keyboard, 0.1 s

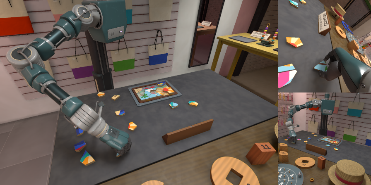R -91 539 354, 0 100 1, 99 0 -12, 22, tips 15 21 124, 15 71 126, 7 44 71, -10 40 63, -21 39 57. Base. Camera 562, -2 58 82, 100 3 0

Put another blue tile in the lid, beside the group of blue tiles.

> d1 r10 w3 x15 index -1 0 -1 middle 0 0 -1 ring 0 0 -1 little 0 1 -2
